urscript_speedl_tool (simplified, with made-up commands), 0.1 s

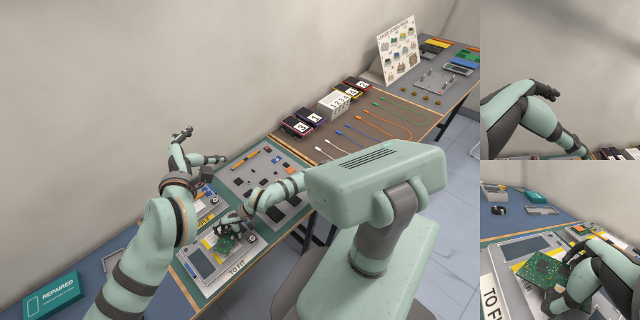R -113 888 439, -18 85 -50, -94 0 34, 32, tips 13 10 92, 13 70 92, 5 37 53. L -101 379 399, 54 37 75, 73 24 -64, 81, tips 13 10 103, 18 -89 104, 3 -89 105. Base. Camera 942, -5 73 68, 100 7 0

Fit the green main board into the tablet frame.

right: speedl(in_tool([0.057, 0.051, 0.037, 0.40, -0.01, -0.62]), a=5)
right: rq_move(203)
right: set_thumb([0.000, 0.000, 0.000])
right: set_index([0.000, 0.000, 0.000])
right: set_middle([0.000, 0.000, 0.000])
left: speedl(in_tool([0.000, 0.000, 0.000, 0.00, 0.00, 0.00]), a=5)
left: rq_move(0)
left: set_thumb([0.000, 0.000, 0.000])
left: set_index([0.000, 0.000, 0.000])
left: set_middle([0.000, 0.000, 0.000])
set_base([0.000, 0.000, 0.00])
